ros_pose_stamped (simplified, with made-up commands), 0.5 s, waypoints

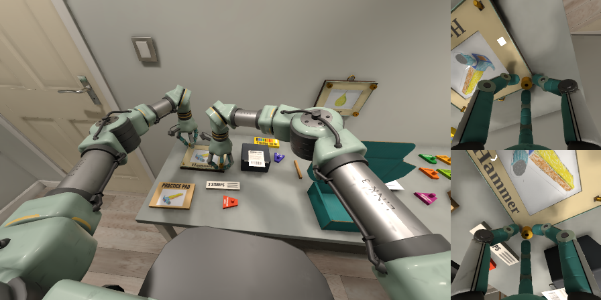R 538 111 41, 0 0 -100, 59 -81 0, 27, tips 0 -22 147, 18 11 146, -19 11 146. L 651 290 41, 0 0 -100, -10 99 0, 26, tips 0 21 146, 18 -11 147, -18 -10 147. Base. Camera 109 17 526, 73 13 -67, 17 -98 0
right_pose: {position: {x: 0.5378, y: 0.1106, z: 0.0406}, orientation: {x: 0.950, y: 0.312, z: -0.001, w: 0.002}}
right_gripper: {position: 0.0269}
right_thumb: {thumb_x: 0.0000, thumb_y: -0.0218, thumb_z: 0.1468}
right_index: {index_x: 0.0180, index_y: 0.0106, index_z: 0.1464}
right_middle: {middle_x: -0.0188, middle_y: 0.0107, middle_z: 0.1464}
left_pose: {position: {x: 0.6511, y: 0.2899, z: 0.0407}, orientation: {x: -0.053, y: 0.999, z: -0.002, w: 0.000}}
left_gripper: {position: 0.0263}
left_thumb: {thumb_x: 0.0000, thumb_y: 0.0213, thumb_z: 0.1465}
left_index: {index_x: 0.0182, index_y: -0.0107, index_z: 0.1467}
left_middle: {middle_x: -0.0184, middle_y: -0.0103, middle_z: 0.1465}
base: {forward: 0.0000, left: 0.0000, turn_left: 0.000}

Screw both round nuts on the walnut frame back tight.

right_pose: {position: {x: 0.5385, y: 0.1103, z: 0.0413}, orientation: {x: 0.577, y: 0.817, z: -0.001, w: 0.002}}
right_gripper: {position: 0.0268}
right_index: {index_x: 0.0180, index_y: 0.0109, index_z: 0.1461}
right_middle: {middle_x: -0.0194, middle_y: 0.0104, middle_z: 0.1464}
left_pose: {position: {x: 0.6512, y: 0.2902, z: 0.0410}, orientation: {x: -0.641, y: 0.767, z: -0.002, w: 0.000}}
left_gripper: {position: 0.0264}
left_thumb: {thumb_x: 0.0000, thumb_y: 0.0210, thumb_z: 0.1466}
left_index: {index_x: 0.0184, index_y: -0.0109, index_z: 0.1469}
left_middle: {middle_x: -0.0183, middle_y: -0.0103, middle_z: 0.1464}
base: {forward: 0.0000, left: 0.0002, turn_left: 0.000}
